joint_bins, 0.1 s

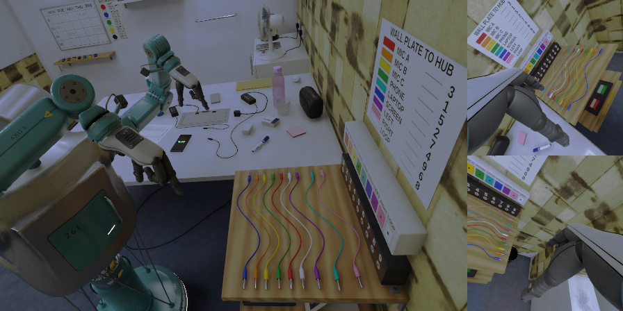R joints 139 0 -83 71 88 -97 70, 507 52 419, 0 0 -100, 100 0 0, 67, tips 15 -11 123, 15 98 126, 6 44 75. L joints -56 79 127 119 104 -109 21, 300 458 366, 0 0 -100, -100 0 0, 69, tips 15 11 123, 16 -101 125, 6 -44 74. Torso joints 232. Base. Camera 887 -210 778, -45 66 -60, 87 46 -15

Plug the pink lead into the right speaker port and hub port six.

128 128 128 128 128 128 128 140 128 130 128 128 127 128 128 128 128 128 128 128 128 128 128 128 136 128 126 127 128 129 126 128 128 128 128 128 128 128
